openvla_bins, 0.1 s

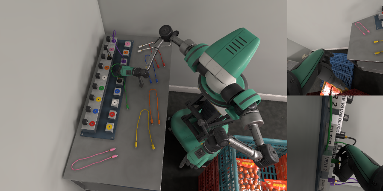R -168 -200 1716, -42 -43 80, -91 23 -35, 0, tips 10 37 104, 18 60 108, 6 46 62, -10 43 56, -22 42 50. L 226 307 1090, 2 52 86, 86 -45 25, 72, tips 15 12 123, 16 -105 124, 6 -43 74, -10 -40 66, -22 -39 60. Base. Camera 1412, -2 -52 -86

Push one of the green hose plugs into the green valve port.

128 127 125 130 133 124 0 128 128 128 128 128 128 128 128 128 128 128 128 128 128 128 128 128 128 128 128 128 190 128 128 128 128 128 128 128 128 128 128 128 128 128 128 128 128 128 128
